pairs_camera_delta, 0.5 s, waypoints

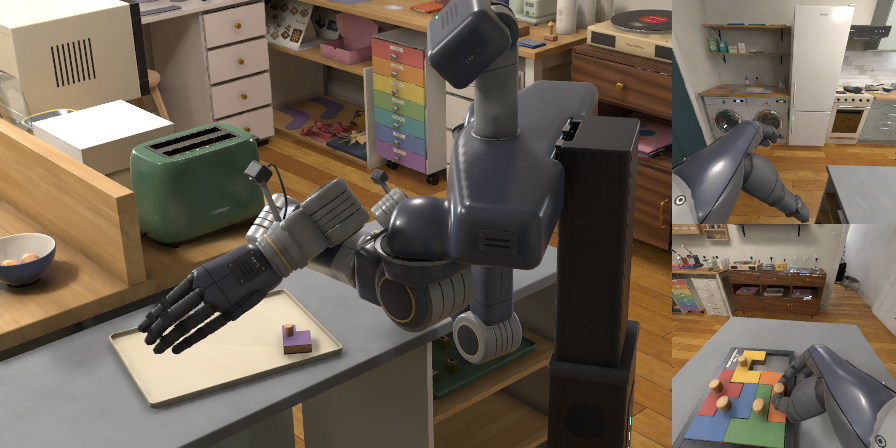R 157 48 2306, -22 54 81, 88 -24 40, 5, tips 15 32 124, 16 58 126, 7 45 63, -10 43 56, -22 41 51. L -196 118 1411, -60 61 51, 54 -16 83, 96, tips 15 12 123, 21 -106 124, 4 -106 125, -13 -107 122, -28 -104 102. Base. Camera 1038, -5 -91 -41

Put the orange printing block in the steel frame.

R: position x=-6 y=-20 z=-15 rotation rx=-0.2 ry=-1.4 rz=-0.7 grip=+9 thumb thumb_x=+0 thumb_y=-8 thumb_z=+0 index index_x=-1 index_y=+9 index_z=+0 middle middle_x=+0 middle_y=-1 middle_z=+1 ring ring_x=+0 ring_y=-1 ring_z=+1 little little_x=+0 little_y=-1 little_z=+1 | L: position x=+0 y=+0 z=+0 rotation rx=+0.1 ry=+0.0 rz=+0.0 | base forward=+0 left=+0 turn_left=+0.0
